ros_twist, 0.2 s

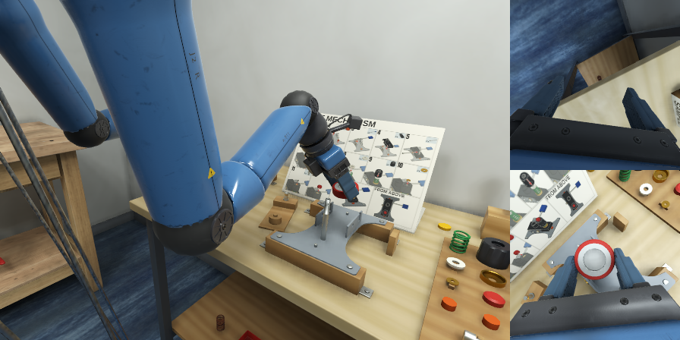R 563 -248 150, 48 -33 -81, -58 -81 -2, 59. L 551 391 98, 12 2 -99, 79 -60 8, 94. Base. Camera -44 -455 407, 74 58 -34, 62 -78 2

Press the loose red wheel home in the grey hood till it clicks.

right_twist: {linear: {x: 0.007, y: 0.231, z: 0.004}, angular: {x: -0.02, y: -0.09, z: -0.13}}
right_gripper: {position: 0.049}
left_twist: {linear: {x: 0.002, y: 0.000, z: -0.001}, angular: {x: 0.00, y: 0.00, z: 0.00}}
left_gripper: {position: 0.094}
cmd_vel: {linear: {x: 0.000, y: 0.000}, angular: {z: 0.00}}
